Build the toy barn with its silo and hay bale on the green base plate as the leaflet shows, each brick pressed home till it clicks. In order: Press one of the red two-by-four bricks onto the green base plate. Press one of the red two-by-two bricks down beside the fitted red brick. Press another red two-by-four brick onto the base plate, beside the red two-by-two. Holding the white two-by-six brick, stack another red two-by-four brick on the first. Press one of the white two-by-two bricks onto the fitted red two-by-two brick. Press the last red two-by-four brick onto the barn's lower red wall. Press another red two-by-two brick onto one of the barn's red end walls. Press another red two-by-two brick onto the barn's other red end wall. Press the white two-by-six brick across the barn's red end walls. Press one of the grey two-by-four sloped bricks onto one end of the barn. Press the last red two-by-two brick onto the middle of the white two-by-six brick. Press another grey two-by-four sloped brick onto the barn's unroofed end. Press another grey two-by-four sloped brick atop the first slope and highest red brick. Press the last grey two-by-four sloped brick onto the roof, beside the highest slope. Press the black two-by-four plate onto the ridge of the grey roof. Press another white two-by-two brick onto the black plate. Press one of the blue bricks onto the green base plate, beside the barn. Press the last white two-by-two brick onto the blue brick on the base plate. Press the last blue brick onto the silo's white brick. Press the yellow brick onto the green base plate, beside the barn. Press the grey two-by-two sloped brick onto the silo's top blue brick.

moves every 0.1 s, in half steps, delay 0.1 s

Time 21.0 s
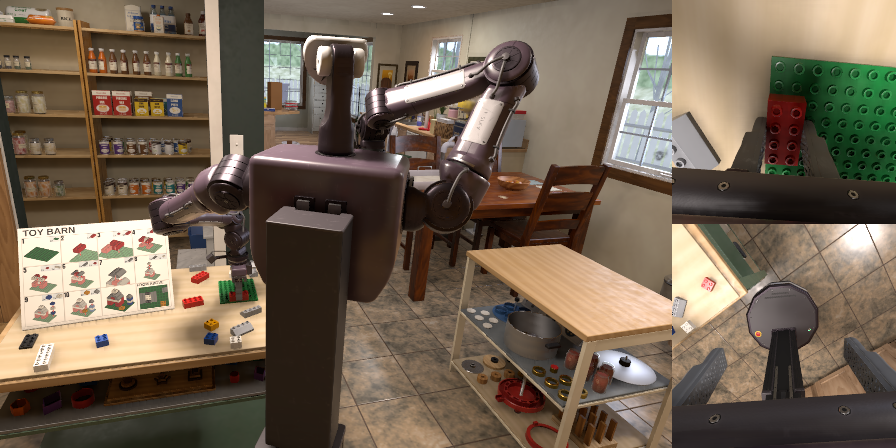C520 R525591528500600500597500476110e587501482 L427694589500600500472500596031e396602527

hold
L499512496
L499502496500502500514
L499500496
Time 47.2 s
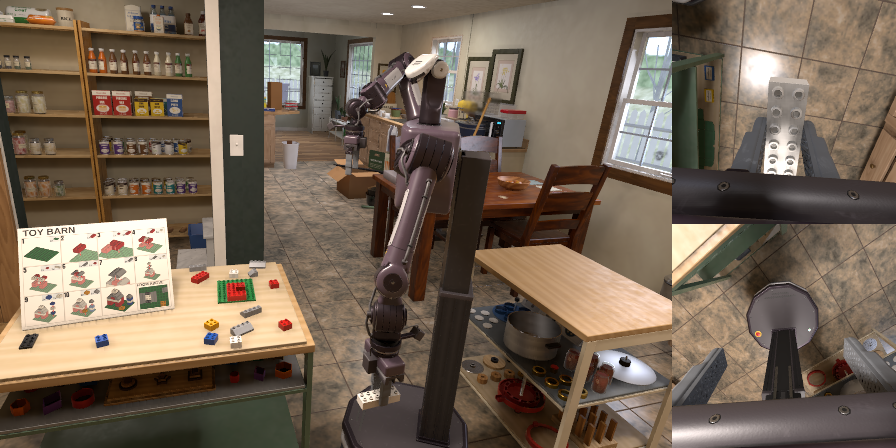C520 R516591647500600500518500598110e555501715 L542683462500600500542500409031e562548503

B535445571
B534447569
B533448568
B532449565
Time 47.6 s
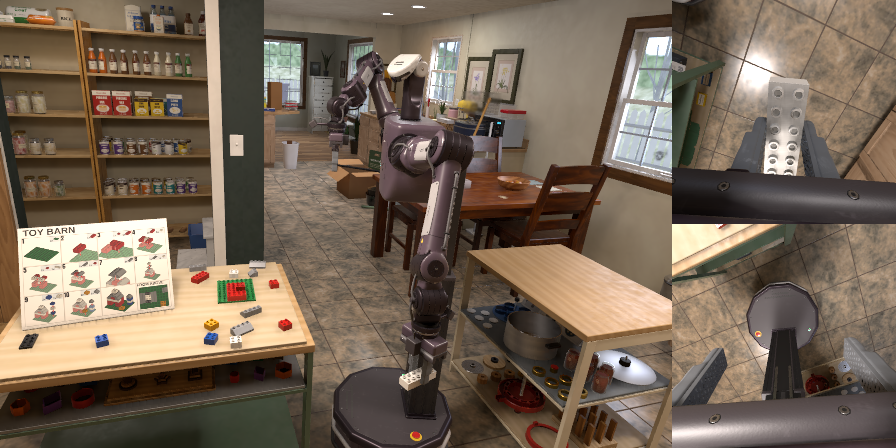C520 R500591657500600500496500600110e524501731 L567683483500600500561500421031e578548526

B530451562
B529453559
B528456556
B527458554
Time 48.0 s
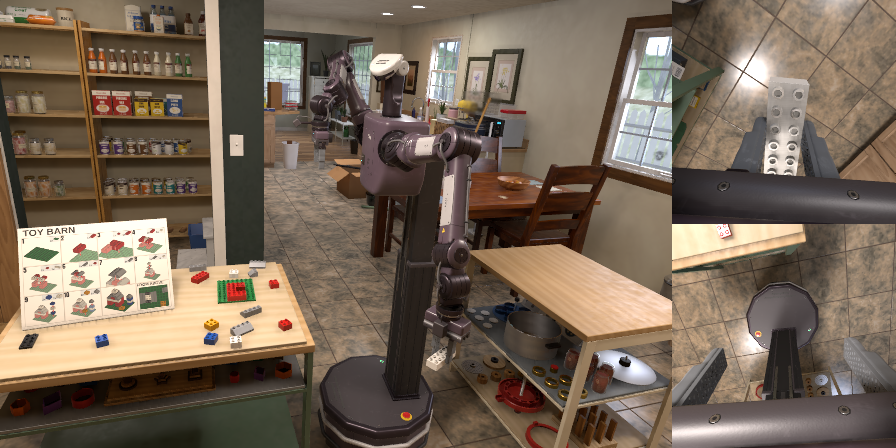C520 R486591663500600500477500597110e495501740 L584683504500600500575500434031e586548548

B524461550
B522464546
B521466543
B519468540
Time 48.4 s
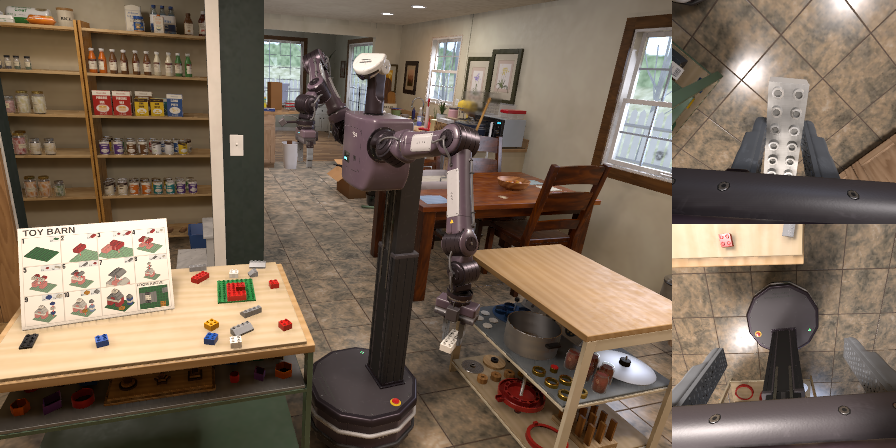C520 R473592665500600500463500593110e472501743 L595683523500600500584500446031e590548567

B517471536
B515475532
B513478528
B511481524
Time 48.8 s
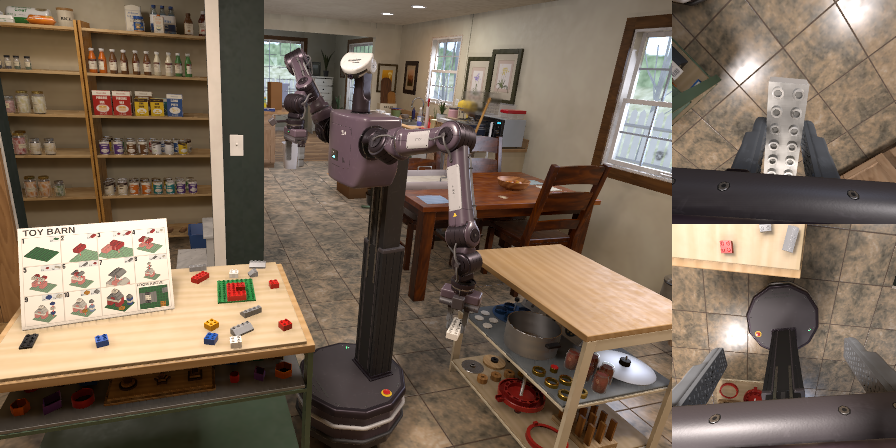C520 R464591666500600500453500588110e456501743 L600683538500600500589500455031e591548580

B509484520
B507487516
B505490512
B504494508
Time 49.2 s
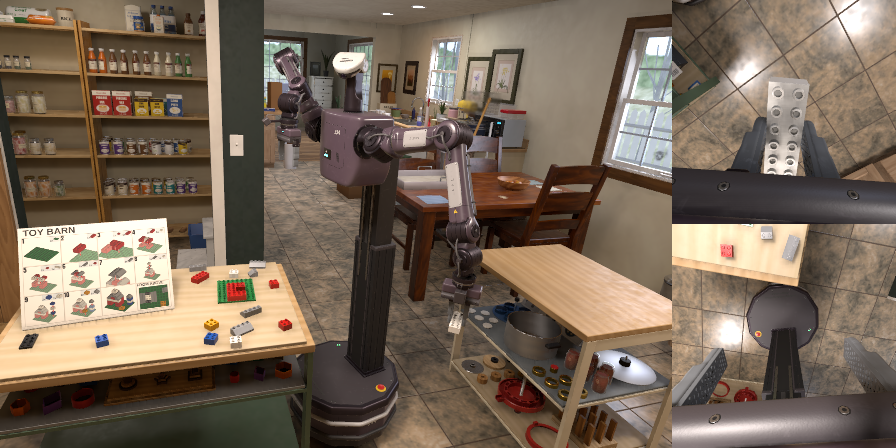C520 R460592666500600500448500585110e448501742 L603683546500600500592500461031e591548586

hold
hold
hold
hold
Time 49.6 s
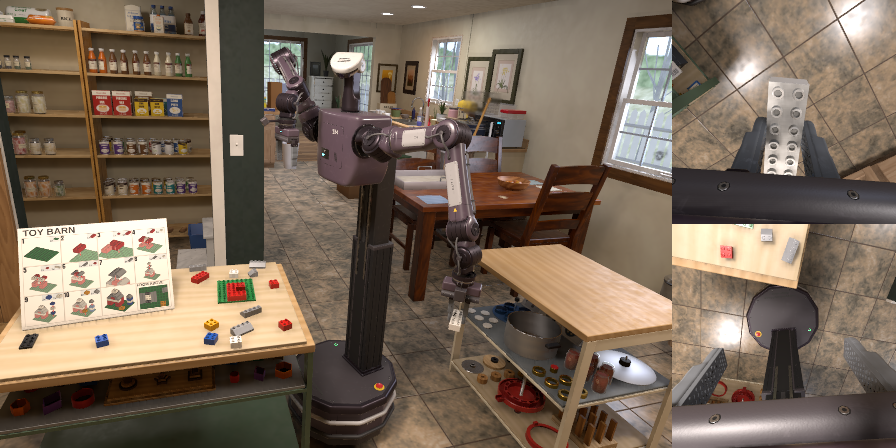C520 R459591665500600500447500585110e447501742 L603683547500600500592500461031e591548587

hold
hold
hold
hold
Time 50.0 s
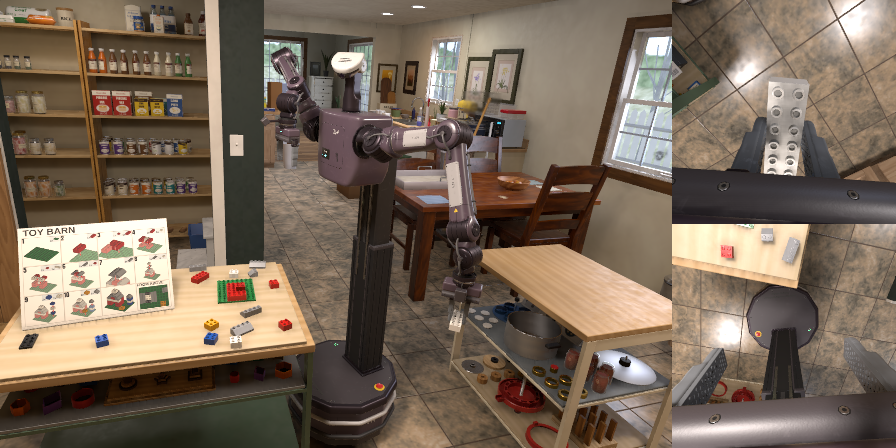C520 R459591666500600500447500585110e446501742 L603683547500600500592500461031e591548587

hold
hold
B500498504
B499493511
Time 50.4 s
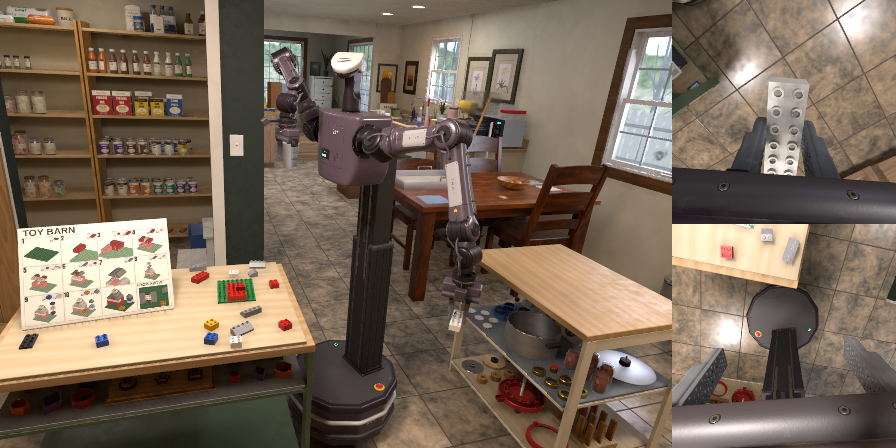C520 R459591665500600500447500585110e446501742 L604683547500600500592500462031e591548588

B499486521
B499480530
B498474538
B498469546
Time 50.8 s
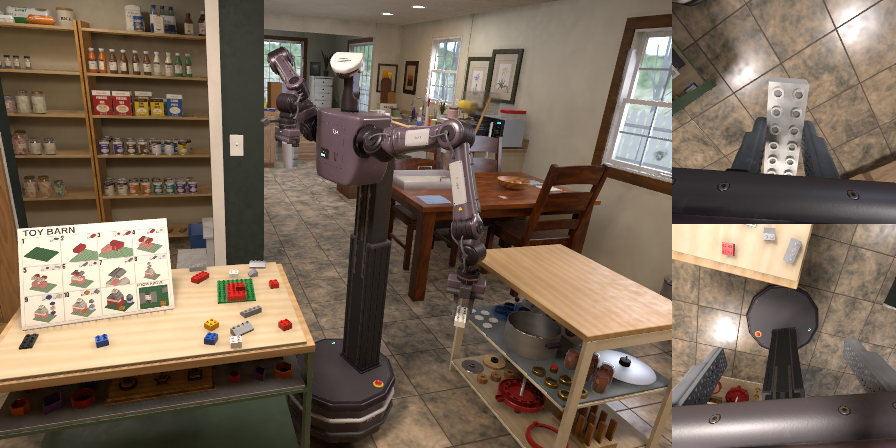C520 R458591666500600500441500581110e439501743 L611683559500600500595500469031e597547601

B498464554
B498460560
B498456566
B499453571
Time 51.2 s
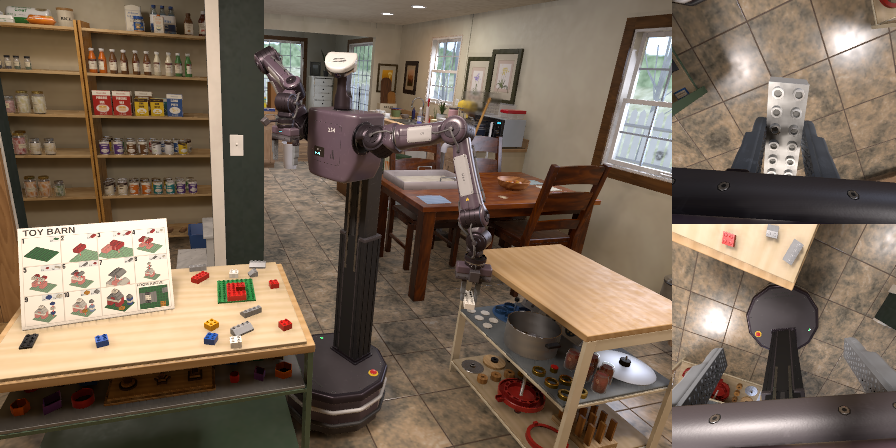C520 R456591669500600500428500569110e423501740 L626683590500600500599500485031e605548630

B499451574
B498449576
B498448579
B499448579
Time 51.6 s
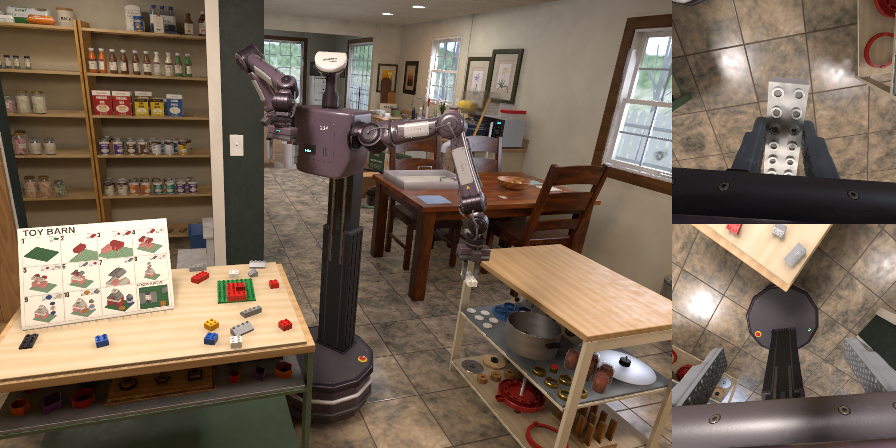C520 R453591672500600500414500550110e404501733 L636683635500600500600500509031e606548669

B499448578
B498449576
B498452574
B499454570
